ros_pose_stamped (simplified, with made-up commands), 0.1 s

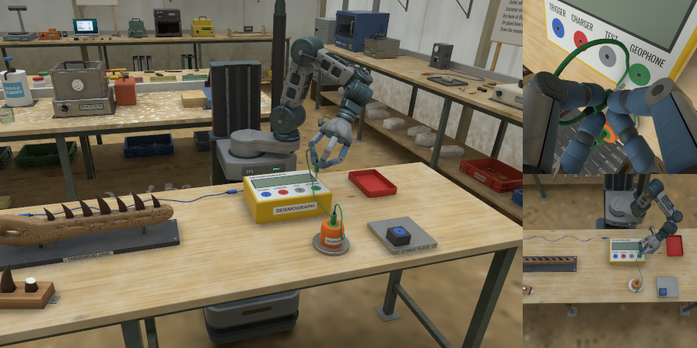R 462 155 171, 26 -55 -79, 53 77 -36, 9, tips 0 -20 155, 10 0 153, 0 8 152, -19 0 155. Base. Camera 1512 -336 695, -86 24 -44, 26 97 1
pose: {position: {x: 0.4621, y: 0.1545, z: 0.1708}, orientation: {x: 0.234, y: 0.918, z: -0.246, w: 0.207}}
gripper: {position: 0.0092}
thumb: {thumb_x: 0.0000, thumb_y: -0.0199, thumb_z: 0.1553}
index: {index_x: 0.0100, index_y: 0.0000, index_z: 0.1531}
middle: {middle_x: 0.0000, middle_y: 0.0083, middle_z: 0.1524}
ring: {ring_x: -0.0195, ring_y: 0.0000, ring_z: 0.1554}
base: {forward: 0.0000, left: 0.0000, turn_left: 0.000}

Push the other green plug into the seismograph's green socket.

pose: {position: {x: 0.4620, y: 0.1559, z: 0.1620}, orientation: {x: 0.216, y: 0.922, z: -0.248, w: 0.202}}
gripper: {position: 0.0000}
thumb: {thumb_x: 0.0000, thumb_y: -0.0095, thumb_z: 0.1504}
index: {index_x: -0.0025, index_y: 0.0000, index_z: 0.1456}
middle: {middle_x: 0.0000, middle_y: -0.0035, middle_z: 0.1456}
ring: {ring_x: -0.0016, ring_y: 0.0000, ring_z: 0.1460}
